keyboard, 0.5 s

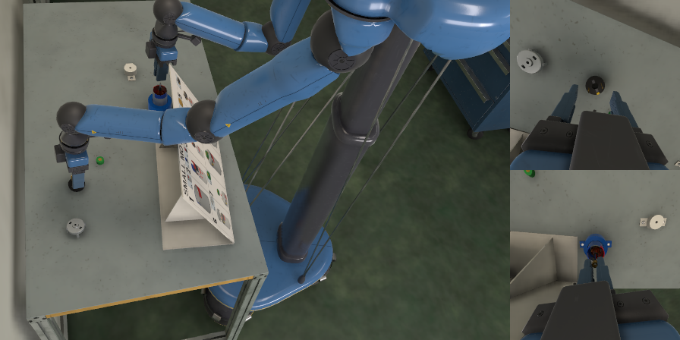R -110 1034 1036, -8 100 -4, -42 0 91, 11. L -301 1135 732, -11 99 -4, -40 0 92, 62. Base. Camera 1198, 13 81 57, 99 -16 0

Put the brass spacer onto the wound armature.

R> d1 f17 x11
